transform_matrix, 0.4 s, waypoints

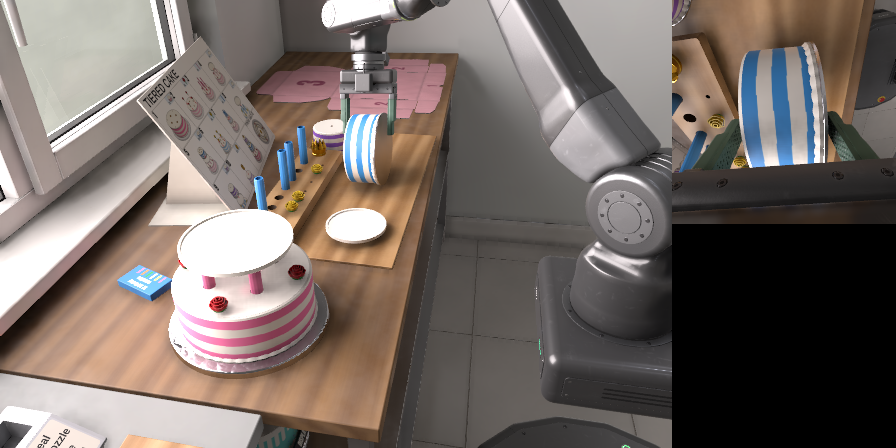R 514 -390 120, -3 31 -95, -100 7 6, 86. Base. Camera 282 734 612, 23 -81 -53, -97 -24 -6
matrix: -0.084 -0.996 -0.031 0.514 -0.948 0.071 0.311 -0.390 -0.307 0.055 -0.950 0.120; gripper: 0.086
base: 0.000 0.000 0.000

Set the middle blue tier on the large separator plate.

matrix: -0.086 -0.996 -0.029 0.514 -0.948 0.073 0.311 -0.388 -0.308 0.055 -0.950 0.116; gripper: 0.083
base: 0.000 0.000 0.001
